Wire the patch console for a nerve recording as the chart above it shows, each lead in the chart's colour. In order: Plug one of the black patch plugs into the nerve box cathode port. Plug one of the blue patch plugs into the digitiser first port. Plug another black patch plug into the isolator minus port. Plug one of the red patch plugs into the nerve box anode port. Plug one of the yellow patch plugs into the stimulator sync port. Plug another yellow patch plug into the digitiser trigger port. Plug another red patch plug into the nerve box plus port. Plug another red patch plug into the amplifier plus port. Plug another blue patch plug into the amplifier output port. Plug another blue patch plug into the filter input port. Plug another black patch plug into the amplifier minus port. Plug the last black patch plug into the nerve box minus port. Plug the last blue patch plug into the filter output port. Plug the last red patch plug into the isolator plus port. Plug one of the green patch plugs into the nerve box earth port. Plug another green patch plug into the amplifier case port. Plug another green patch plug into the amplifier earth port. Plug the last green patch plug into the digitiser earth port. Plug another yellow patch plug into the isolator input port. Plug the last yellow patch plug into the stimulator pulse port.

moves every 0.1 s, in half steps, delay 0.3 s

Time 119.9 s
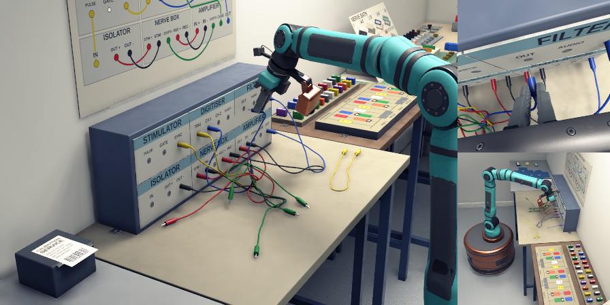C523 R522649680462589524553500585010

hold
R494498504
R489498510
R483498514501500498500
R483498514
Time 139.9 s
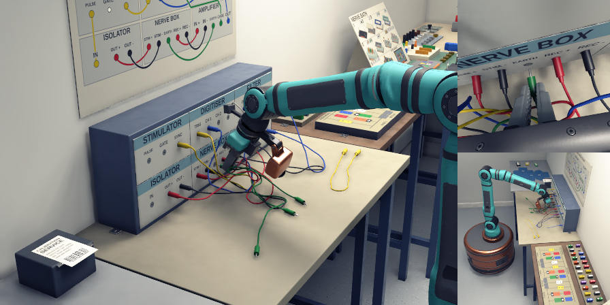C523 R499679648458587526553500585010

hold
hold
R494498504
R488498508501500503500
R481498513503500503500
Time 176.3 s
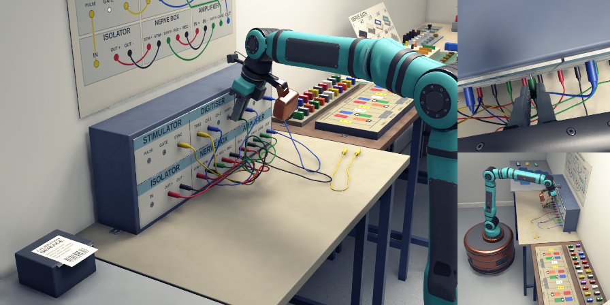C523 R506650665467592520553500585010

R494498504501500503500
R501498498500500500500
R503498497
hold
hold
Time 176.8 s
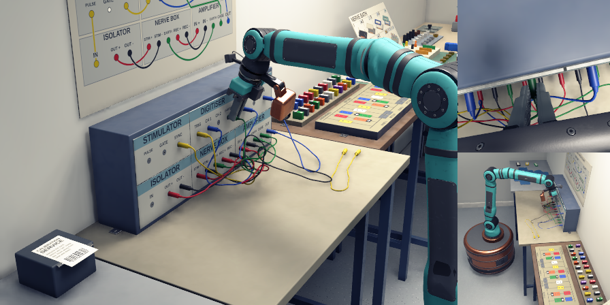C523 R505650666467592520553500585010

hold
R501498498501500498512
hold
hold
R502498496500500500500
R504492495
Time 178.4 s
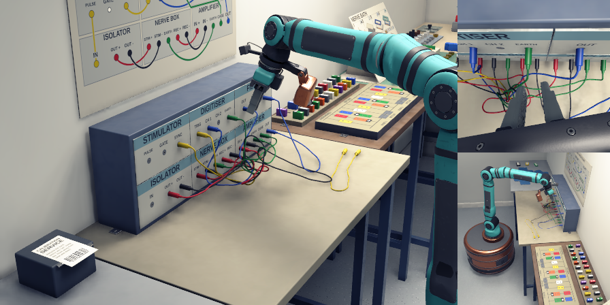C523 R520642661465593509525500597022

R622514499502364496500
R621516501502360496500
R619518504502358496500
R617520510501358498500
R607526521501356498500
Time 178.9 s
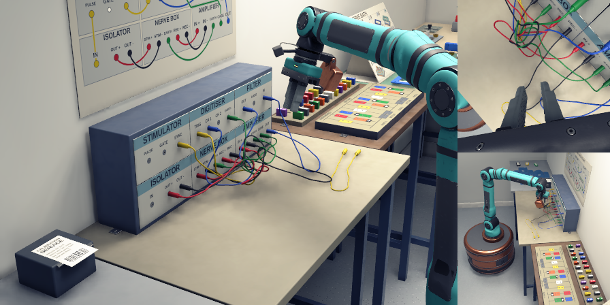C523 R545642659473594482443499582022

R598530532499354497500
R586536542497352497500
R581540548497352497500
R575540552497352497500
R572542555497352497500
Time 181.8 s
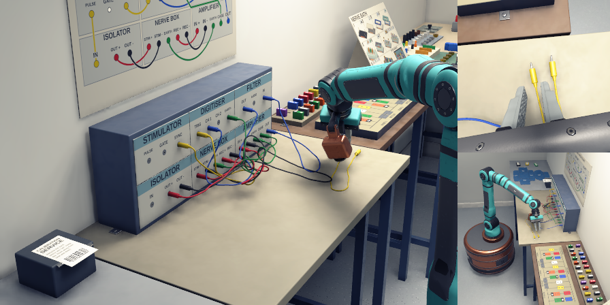C523 R588680696520587546592500461022

R513550519
R507538510
R502520501
hold
hold
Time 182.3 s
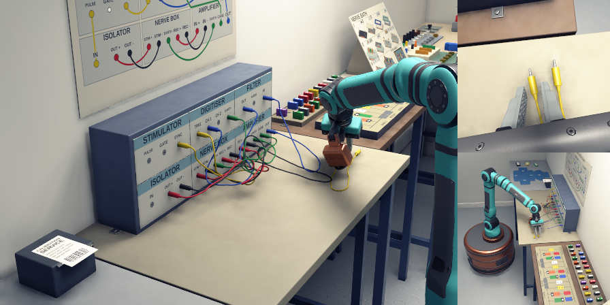C523 R590689701520587546591500459022

hold
R501498498
hold
R501498498500500500478
hold
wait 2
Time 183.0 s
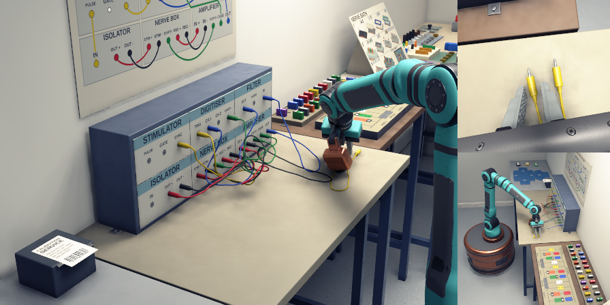C523 R590691701521587546591500459022

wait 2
R500486496
R501472489500498500500
R499450473500494500500
R498430453500490500500
R495418429502486501500
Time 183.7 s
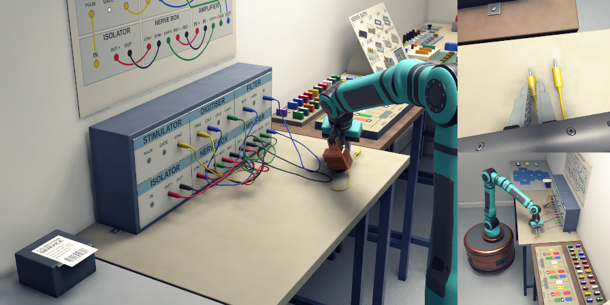C523 R590691701521587545591500459010

R490418407500482500500
R484428387500478500500
R477440373500476500500
R471452361500474500500
R466462354499472502500
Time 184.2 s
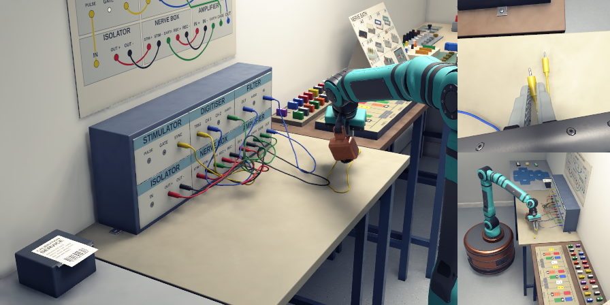C523 R590679692517587547594500466010

R460470352499470502500
R455474354499470502500
R445482356500468500500
R436488358500468500500
R428496359498466499500
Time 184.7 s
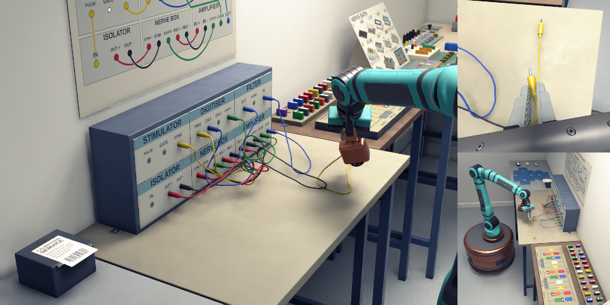C523 R584670665509586550598500483010

R425498362497466501500
R424498364497464501500
R422498363499464502500
R417498365499464502500
R411500369499462502500
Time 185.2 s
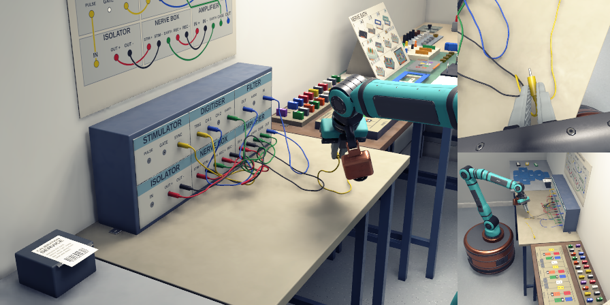C523 R571668635497586550600499506010

R403502376497462501500
R396504382497462501500
R393504384497462501500
R390504385499462502500
R388502385499460502500
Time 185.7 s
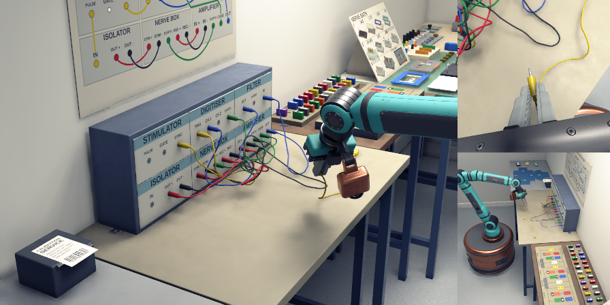C523 R555668609485586548595499530010

R386504388499460502500
R380504398497460501500
R369506411497462501500
R362510423498462499500
R355512433500464500500
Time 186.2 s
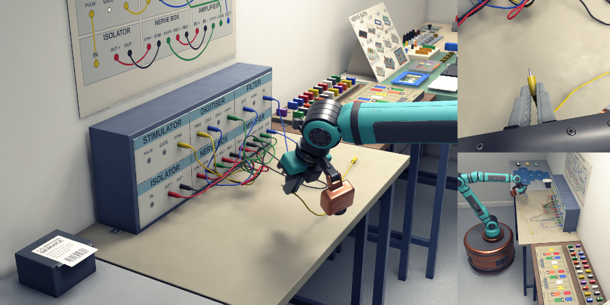C523 R534669587473586543585500553010

R352512447499464502500
R355516462499466502500
R358518487499468502500
R363522510499472502500
R368522527499476502500
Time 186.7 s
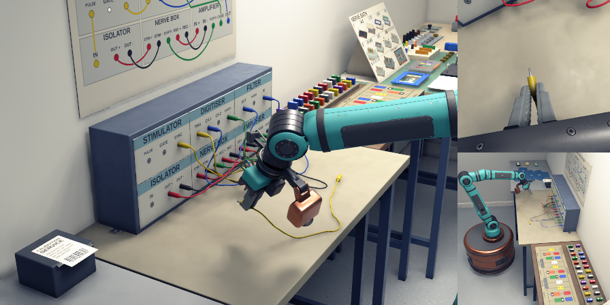C523 R508671573464587535569499572010

R376522540499480502500
R389522550500486500500
R399520557
R411516558502496501500
R424512555
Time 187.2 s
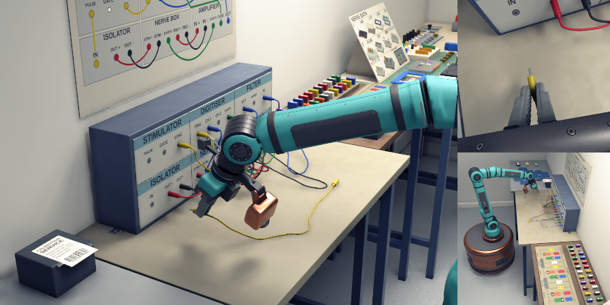C523 R484675574459587528556500583010

R442506544
R460502530
R477498516
R490496508
hold
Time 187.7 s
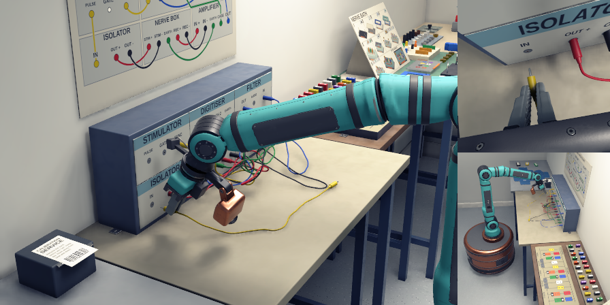C523 R466678585458587527553500585010

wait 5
R504498500
R505496503
hold
R504496502
hold
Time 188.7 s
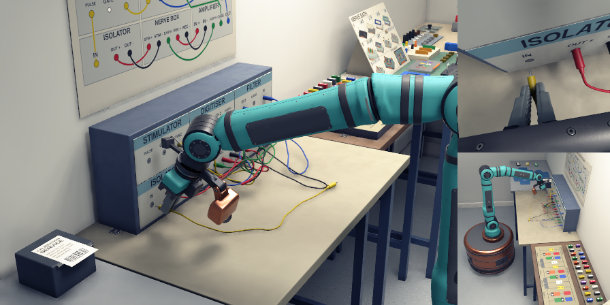C523 R463679587458587527553500585010

hold
R496498505
R489498510
R483498512
R483498514
R483498512499500502500
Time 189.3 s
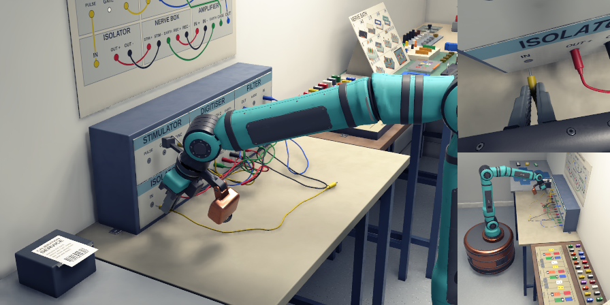C523 R463678587458587527553500585010

R483498514501500503500
R480498515502500505500
R477498516
R481498513
hold
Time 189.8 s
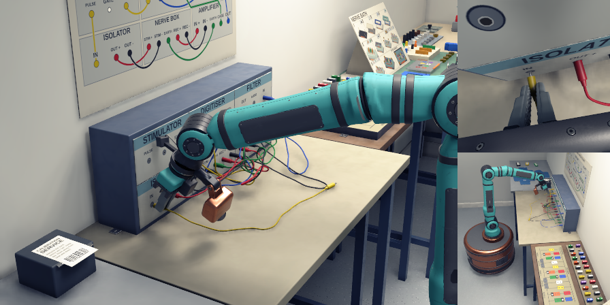C523 R459679590457587526553500585010

R496498505501500503500
R503498499500500500500
R505498498
hold
hold
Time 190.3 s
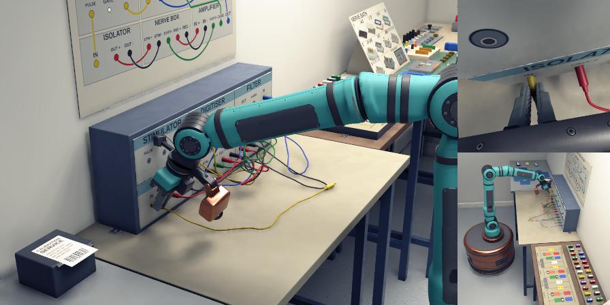C523 R458679590458587526553500585010

hold
R504498500500500500512
hold
hold
R503496499
hold
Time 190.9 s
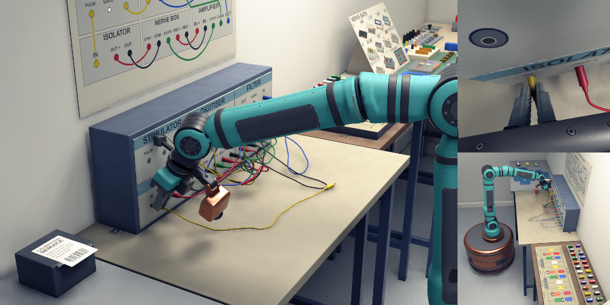C523 R458679590458587526553500585012

R506488496
R512480492
R527464484500502500500
R547454475500504500500
R573448465500512500500
R600450460502518501500
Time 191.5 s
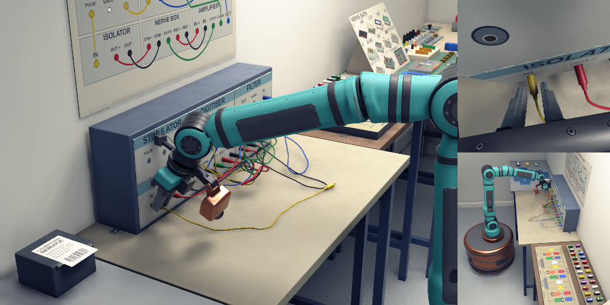C523 R459678590458587526553500585022

R622460464500530500500
R640470474500540500500
R649480487500550500500
R654486501500556500500
R654492520500562500500
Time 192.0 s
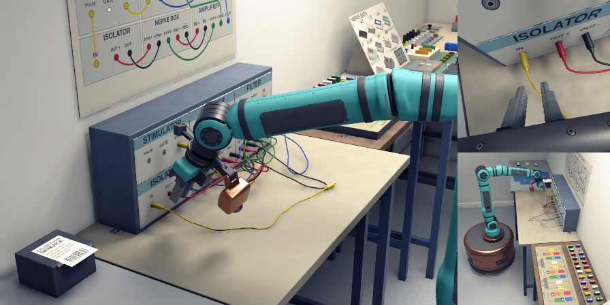C523 R473669584460587530560500580022

R652498539500566500500
R651502554500570500500
R650504562501572498500
R646504570501574498500
R641508576501574498500
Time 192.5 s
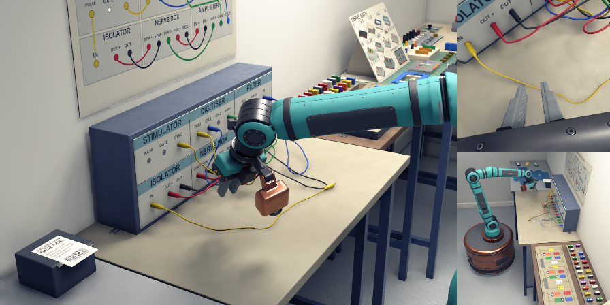C523 R502667586473586542585501553022

R632512587500578500500
R625516597501580498500
R620520604499582497500
R616522606499582497500
R611526604501580498500
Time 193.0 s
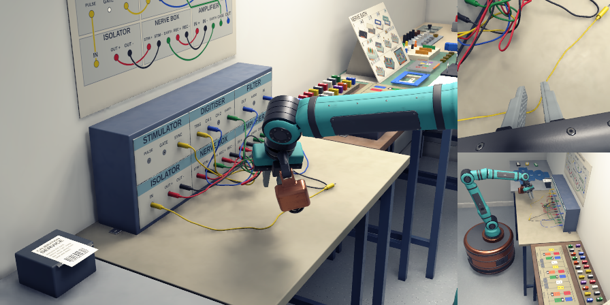C523 R529668600496587550600501507022

R603530601501576498500
R593536596501570498500
R582540590501562498500
R565534574501550498500
R549526556500536500500
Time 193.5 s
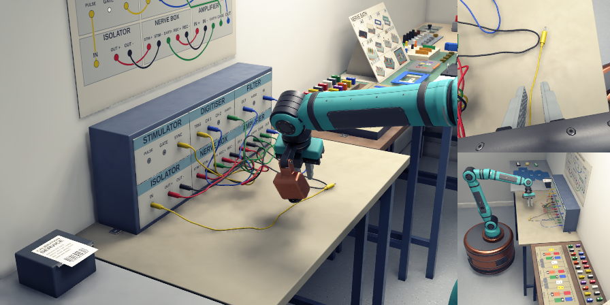C523 R551673620522587544589500454022

R531516534500522500500
hold
hold
hold
R502498501
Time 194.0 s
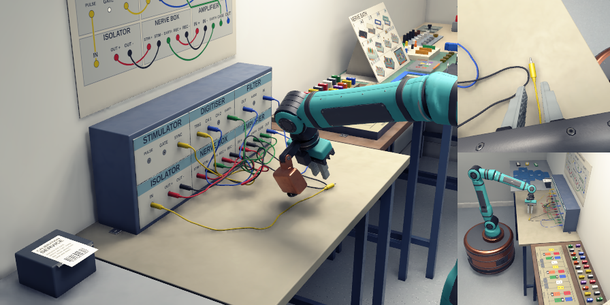C523 R563680634536587534570500428022

hold
R504498502
R513504510
R524514520
R530536525
R529552522
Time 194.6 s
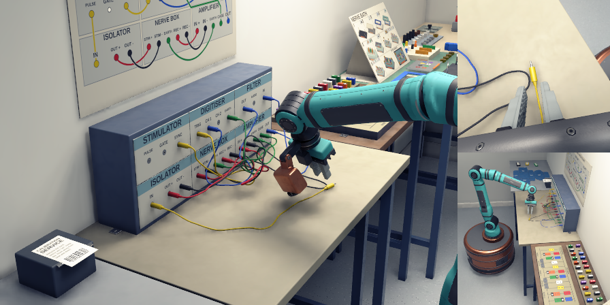C523 R564680635536587534568500427022

R521554516
R514544509
R505524503
R503512499
hold
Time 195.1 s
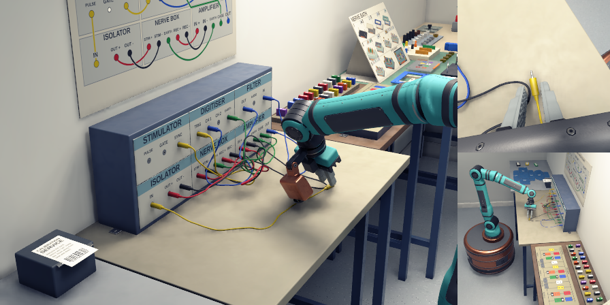C523 R568688640536587534568500427022

R501500498
hold
hold
hold
R501498498500500500478
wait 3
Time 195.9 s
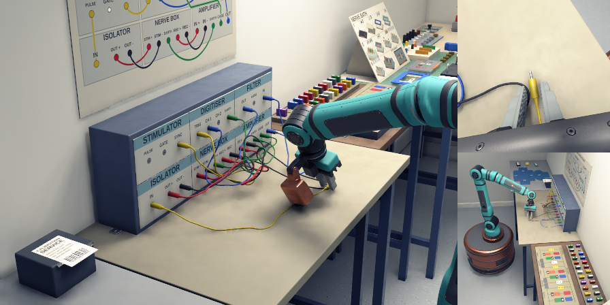C523 R569690640536587534568500427022

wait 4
R501500498
hold
hold
R499492497
R499482497
R498464495500496500500
R496448494502494501500
R496444494502492501500
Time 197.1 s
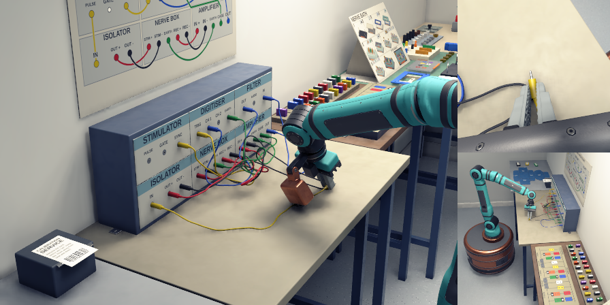C523 R569690640536587534568500427010

R494452493500492500500
R495468496
hold
R501492498
hold
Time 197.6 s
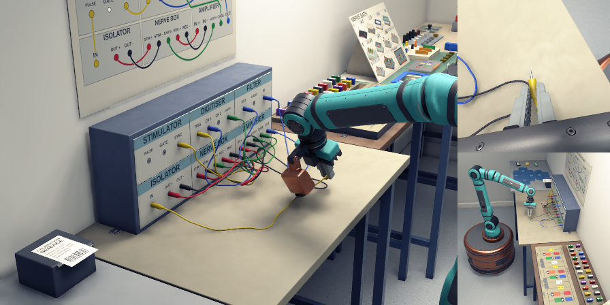C523 R568682639535587535571500430010

hold
R491484487502494501500
R478470472502484501500
R457446449502470501500
R437428431500458500500
R420422417500448500500
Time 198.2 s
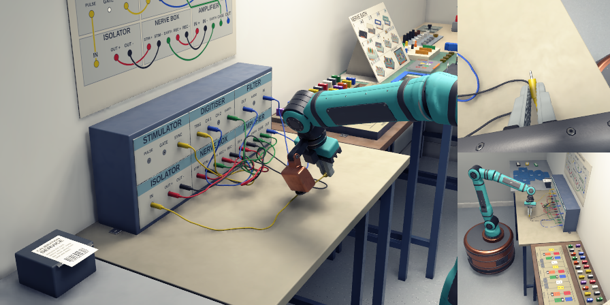C523 R567680639535587536572500430010

R407424406500440500500
R401434399500436500500
R394440396500432500500
R390444394499430502500
R388446395499430502500
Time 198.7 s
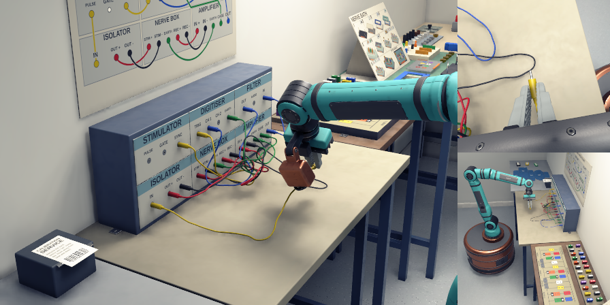C523 R557669628525586543586500449010

R384452398499428502500
R378460402500428500500
R372466406498428499500
R367470410498426499500
R364474413497426501500
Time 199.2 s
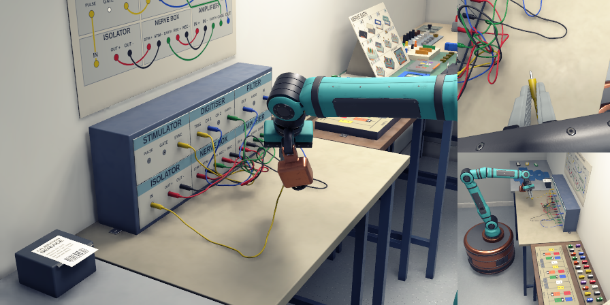C523 R534657606502586551600500497010

R363476419499426502500
R362480432499430502500
R360482446499432502500
R360488464499436502500
R360492479499440502500
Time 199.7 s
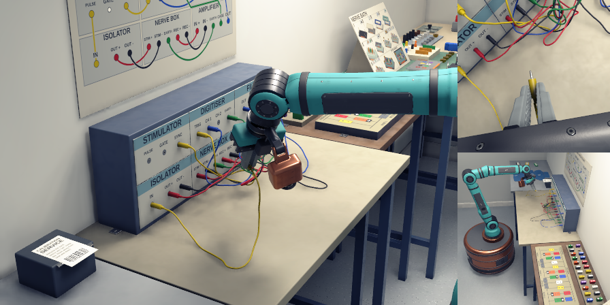C523 R509651588479587545590499544010

R368494499499450502500
R378498516499462502500
R393498532501474503500
R407498539501482503500
R429498535
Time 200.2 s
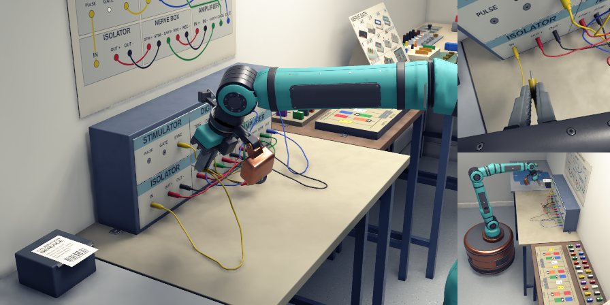C523 R482649580462587532564500577010

R452498528
R475498517
hold
hold
hold
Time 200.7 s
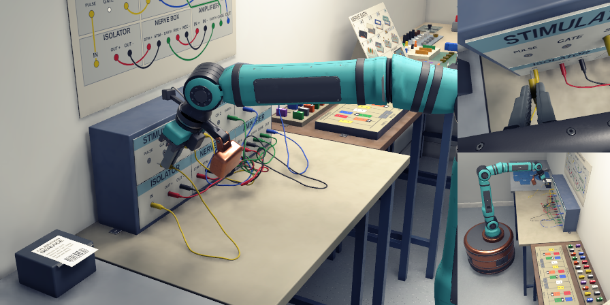C523 R464649586458587527553500585010

hold
hold
hold
R504496502
hold
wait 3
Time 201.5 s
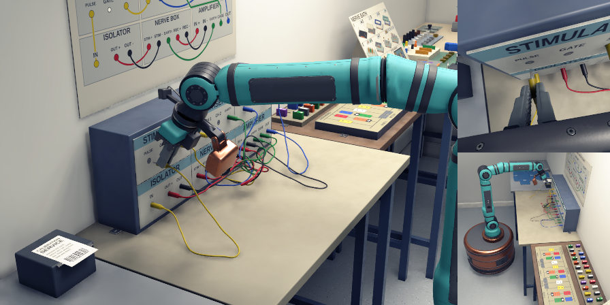C523 R463649587457586527553500585010

R496498505
R490498508
R483498512
R482498511
R482496511
R481496513501500503500
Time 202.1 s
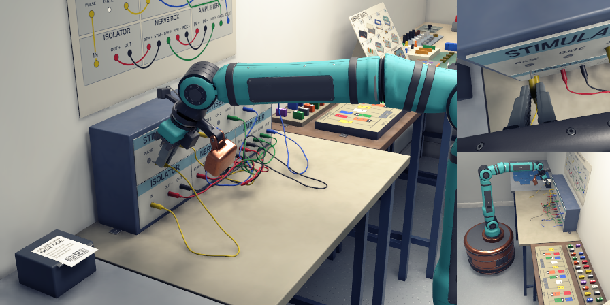C523 R462649588457586527553500585010

R480498515503500503500
R477498516
R481498513
R487498509
R497498503501500503500
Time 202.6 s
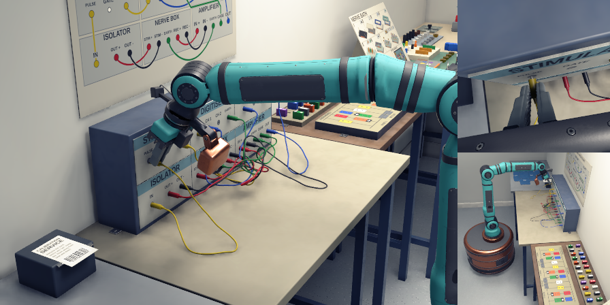C523 R458649590457586527553500585010

R503498497501500503500
R505498498499500502500
hold
R505498498500500500500
hold
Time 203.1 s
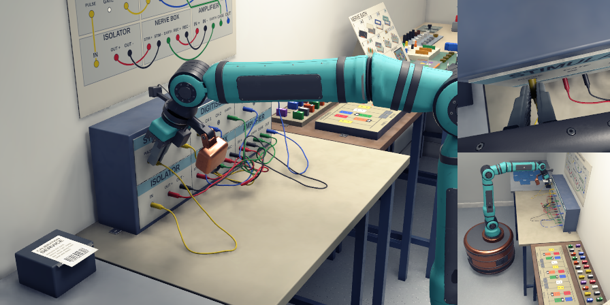C523 R457649591458587527553500585010

hold
hold
R503496497500500500517
hold
hold
hold
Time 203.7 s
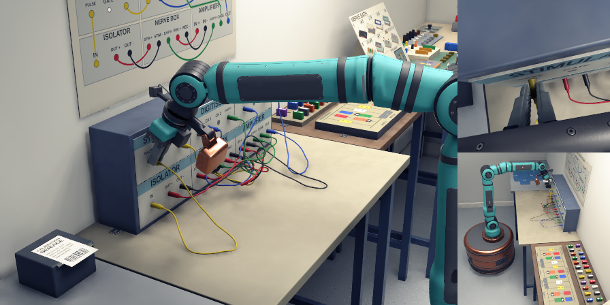C523 R457649591457586527553500585010

R504494500
R508488497
R518476499500502500500
R531462503501504503500
R554452521503508503500
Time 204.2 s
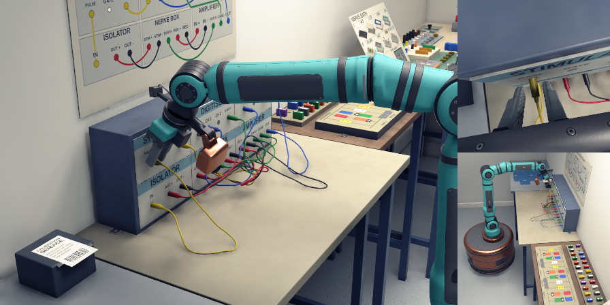C523 R458649590457586527553500585027

R579444543504512506500
R601442568507518510500
R617440585508522510500
R626442594510524511500
R631442598510526511500
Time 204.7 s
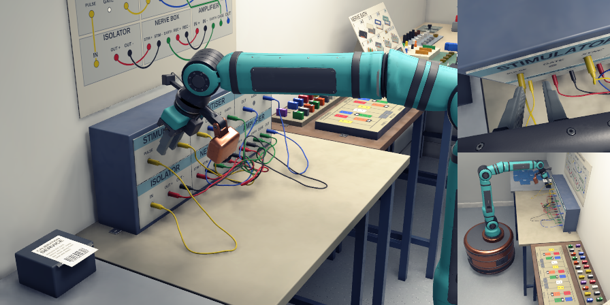C523 R464643593457586529556500583027

R632442601510526511500
R632442601511526509500
R632442601513526510500
R632442601513526510500
R630442600514526509500
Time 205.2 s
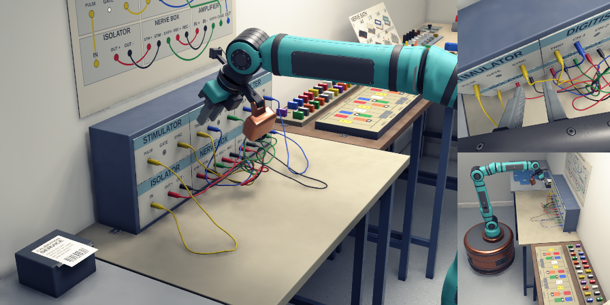C523 R487631611456580540568500574027

R630442600514528509500
R630442600514528509500
R633442599514528509500
R631442598515526507500
R626444595515526507500
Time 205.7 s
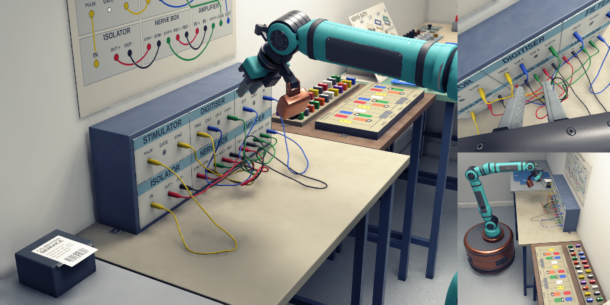C523 R514620633459573555580500560027

R610450582513522506500
R585460564509518504500
R558474542508512502500
R531484523504508500500
hold
